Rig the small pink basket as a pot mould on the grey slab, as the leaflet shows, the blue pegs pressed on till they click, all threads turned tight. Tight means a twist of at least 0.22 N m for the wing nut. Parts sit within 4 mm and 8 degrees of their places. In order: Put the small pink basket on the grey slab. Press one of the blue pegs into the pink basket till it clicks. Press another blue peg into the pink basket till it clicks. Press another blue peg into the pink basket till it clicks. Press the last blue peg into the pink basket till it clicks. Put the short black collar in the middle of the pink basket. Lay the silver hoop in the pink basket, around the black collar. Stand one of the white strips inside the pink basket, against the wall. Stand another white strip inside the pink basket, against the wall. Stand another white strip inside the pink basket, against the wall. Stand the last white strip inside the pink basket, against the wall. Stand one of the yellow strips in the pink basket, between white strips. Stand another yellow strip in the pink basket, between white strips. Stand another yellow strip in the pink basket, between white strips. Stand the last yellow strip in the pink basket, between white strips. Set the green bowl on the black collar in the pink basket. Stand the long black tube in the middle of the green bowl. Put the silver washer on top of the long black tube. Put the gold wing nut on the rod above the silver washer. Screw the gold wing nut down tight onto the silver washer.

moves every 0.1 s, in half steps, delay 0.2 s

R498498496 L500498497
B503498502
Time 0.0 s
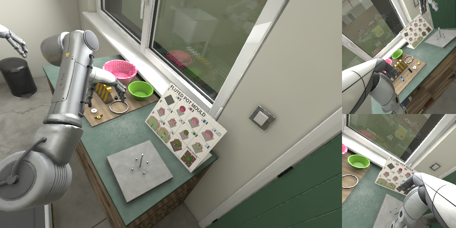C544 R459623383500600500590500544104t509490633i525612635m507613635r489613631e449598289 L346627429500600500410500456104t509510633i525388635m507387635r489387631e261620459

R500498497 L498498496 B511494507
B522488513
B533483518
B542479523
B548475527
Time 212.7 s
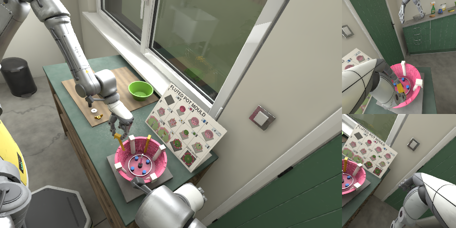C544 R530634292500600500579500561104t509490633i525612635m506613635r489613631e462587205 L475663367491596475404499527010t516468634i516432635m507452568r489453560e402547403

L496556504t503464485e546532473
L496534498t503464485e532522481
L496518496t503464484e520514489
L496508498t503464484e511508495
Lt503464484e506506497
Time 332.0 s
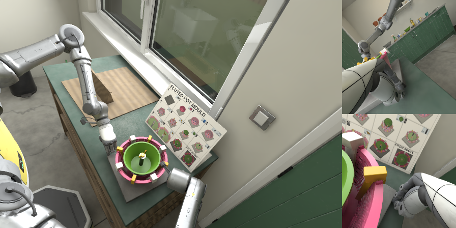C544 R543712344473596503579521557000t518548631i526554635m507551634r489555631e513638246 L462713376518594472447534578000t517460633i520447633m507453574r489455566e401611457

Rt499496501i497501501m499502501
Rt499494501i499503501m500503501
Rt499495501i500502501
hold
hold
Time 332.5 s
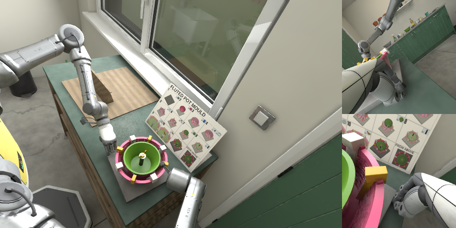C544 R543712344473596503579521558000t518545631i525554635m506552634r489555631e513638246 L462713376519594472447534578000t517460633i520447634m507453574r489455566e401611457

Rt500501500m500499500
Rt503515494i499494497m500495498
Rt506527486i497487493m499492496
R499496499t505524488i498488494 L497496503
R502488490t503512494i498494497m500497498 L491488514
R505468482t501506497i496496498m501500500r500501500 L482470525i500497501
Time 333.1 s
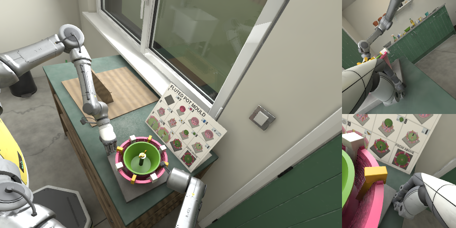C544 R543712344473596503579521558000t518547630i526553635m506551634r489555631e513638246 L462713376518594472447534578000t517460633i520447634m507453574r489455566e401611457

R513442473t500497500i497501500m500505502r500503500 L477442530t500501501i499496501m500500502r500501502
R514422468500500497500t498487503i500507502m500510503r500506500 L476418530501498499500t499507501i498491501m500500505r500501504
R508414465500502494500t496480504i501515503m500512502r500509500 L478406526504492502500t498512502i497486501m500500506r500501505
R495410463502502490500t497485504i501511502m501510502r500506500 L481402524507486507500t499507501i498493500
R481408460502504482500t498490502i500508500m501509501r500506500 L484398521510478510500t499505501i498495500
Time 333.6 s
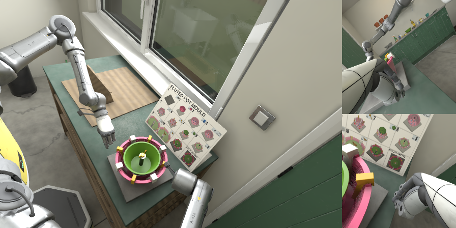C544 R546702339474596503579520558000t519548629i527557635m506553634r489558631e511632241 L458701383519594472447534578000t517460633i519439636m507453576r489456568e390602461

R470410457502506476500t499497501i498502499 L484396518514472512500
R466408455502506473500t499496501i498505499m500507500r500506500 L483402516514472512500t499505500i499495500
R464412457501504475500t500498501i498502500m500504500r500504500 L487414515512474510500t500502500i500497500
R467420462501504477500t499496501i499505500m500506500r500506500 L490430515510478510500t500504500i500495500
R473432468501504480500t500499500i499502499m500503500r500503500 L493448513508484509500t500501500i500498500
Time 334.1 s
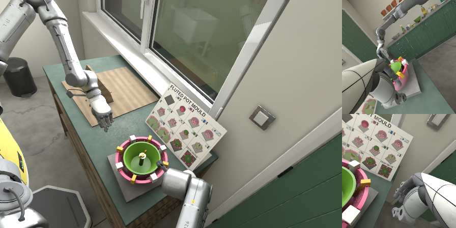C544 R543677327492599506584503554022t515530633i527570637m507567636r489567631e501615227 L454674388516597484429523567012t515469634i517430636m507453580r489456571e381564444

R478446474499504484500t499496500i500505499m500505500r500506500 L495466510505490506500t499504500i499495500
R484458480500502489500t500499500i500501500m500502500r500502500 L497480506504494504500t499506500i500493500
R489472488499500493500t499497500i500503500m500504500r500504500 Lt499509500i500490500
R492484494499500496500t499495500i499505500m500506500r500506500 Lt498510500i500489500
Rt499492500i499508499m500509500r500509500 Lt499510500i500490500
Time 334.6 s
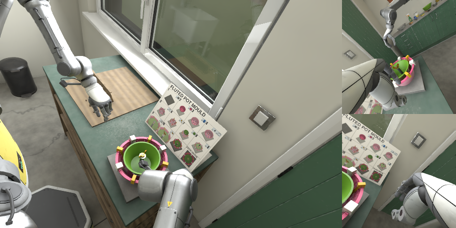C544 R537660319510599507585487551033t515526634i526576636m507574636r489575631e490603217 L452661391512599492420514558021t514474634i516423636m507453580r489456571e374549431

R497496500t498490500i500510500m500511500r500511500 Li500494500
Rt499491500i500509500m500509500r500509500 L497498500
Li500500499
hold
hold
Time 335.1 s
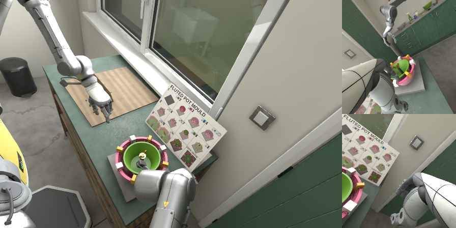C544 R536658318512599507585486551055t513515634i525586636m507587636r489587631e488602217 L452661391511599492420514558039t512487634i516410636m507453580r489456571e374548430

Li500501500
hold
hold
hold
hold
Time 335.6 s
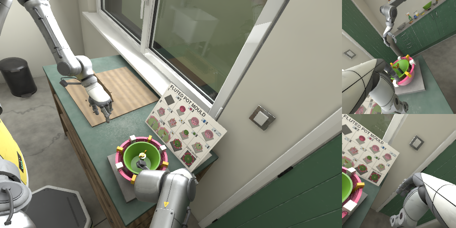C544 R536658318512599507585486551059t512513634i525589636m507589636r489589631e488602217 L452661391511599493420514558039t512487634i517411635m507453580r489456571e374548430

hold
hold
hold
hold
hold
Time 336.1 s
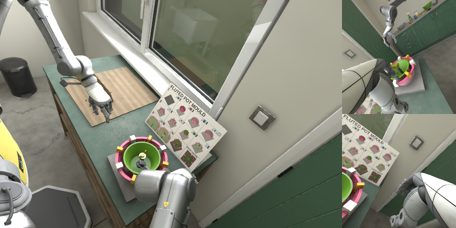C544 R536658318512599507585486551059t512513634i525589636m507589636r489589631e488602217 L452661391511599493420514558039t512487634i517411635m507453580r489456571e374548430

done
